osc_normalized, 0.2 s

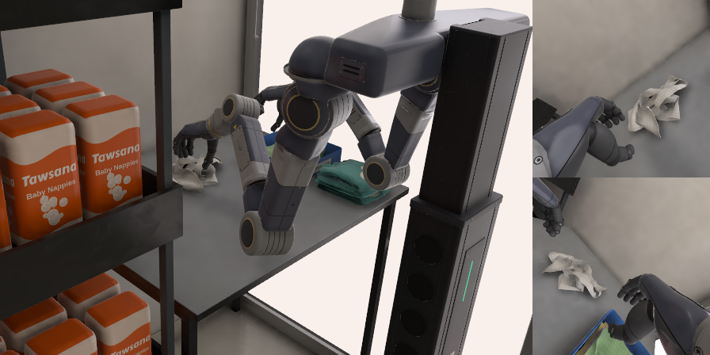R 554 -151 954, 28 12 -95, 86 40 31, 49, tips 15 15 124, 21 78 126, 4 79 126, -13 79 122, -27 82 110. L 528 115 926, 23 1 -97, -97 -6 -23, 46, tips 15 -16 124, 21 -78 125, 4 -78 125, -13 -78 122, -28 -80 109. Base. Camera -556 1014 1560, 61 -66 -44, -71 -70 6

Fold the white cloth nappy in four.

[0.000, 0.000, 0.000, 0.000, 0.000, 0.000, -0.02, 0.000, 0.000, 0.000, 0.000, 0.000, 0.000, 0.000, 0.000, 0.000, 0.000, 0.000, 0.000, 0.000, 0.000, 0.000, 0.040, -0.064, -0.067, -0.009, 0.041, 0.185, 0.03, 0.000, 0.000, 0.000, 0.000, 0.000, 0.000, 0.000, 0.000, 0.000, 0.000, 0.000, 0.000, 0.000, 0.000, 0.000, 0.000, 0.000, 0.000]
